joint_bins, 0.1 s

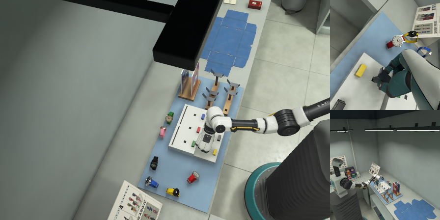R joints 46 -10 55 19 -84 -67, 611 -73 77, 7 -14 -99, 31 94 -11, 3, tips 16 33 124, 16 56 125, 7 45 63, -10 43 56, -22 42 51. Torso joints 450. Base. Camera 696 453 1397, 9 -49 -87, -100 -7 -7

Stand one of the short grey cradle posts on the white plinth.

128 128 128 128 129 128 0 128 128 128 128 128 128 128 128 128 128 128 128 128 128 128 128 128 128 128
